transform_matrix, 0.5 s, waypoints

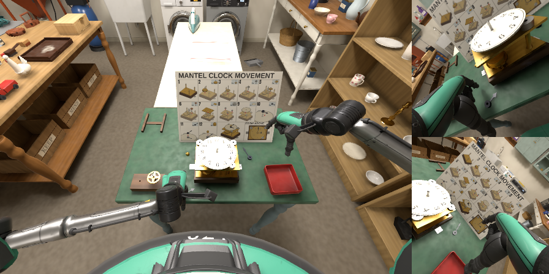R 428 -240 1035, 1 0 -100, 94 34 1, 70, tips 17 -11 123, 15 106 123, 6 43 74, -10 40 66, -22 39 60. L 307 83 890, 0 1 -100, -100 -9 0, 70, tips 15 12 123, 15 -103 125, 7 -43 74, -10 -40 66, -22 -39 60. Base. Head 0 52. Camera 77 0 1489, 62 0 -78, 0 -100 0
right matrix: -0.339 0.941 0.006 0.428 0.941 0.339 0.002 -0.240 0.000 0.006 -1.000 1.035; gripper: 0.070; thumb: 0.017 -0.011 0.123; index: 0.015 0.106 0.123; middle: 0.006 0.043 0.074; ring: -0.010 0.040 0.066; little: -0.022 0.039 0.060
left matrix: 0.093 -0.996 0.000 0.307 -0.996 -0.093 0.008 0.083 -0.007 -0.001 -1.000 0.890; gripper: 0.070; thumb: 0.015 0.012 0.123; index: 0.015 -0.103 0.125; middle: 0.007 -0.043 0.074; ring: -0.010 -0.040 0.066; little: -0.022 -0.039 0.060
base: 0.000 0.000 0.000
head: 0.002 0.899

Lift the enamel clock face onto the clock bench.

right matrix: -0.256 0.967 0.000 0.425 0.964 0.255 0.080 -0.211 0.078 0.021 -0.997 1.029; gripper: 0.054; thumb: 0.015 0.002 0.125; index: 0.015 0.090 0.125; ring: -0.010 0.039 0.064; little: -0.021 0.039 0.060
left matrix: 0.093 -0.996 0.000 0.332 -0.996 -0.093 0.008 0.075 -0.008 -0.001 -1.000 0.924; gripper: 0.057; thumb: 0.015 -0.001 0.124; index: 0.015 -0.094 0.126; ring: -0.010 -0.041 0.065; little: -0.021 -0.039 0.060
head: 0.000 0.898
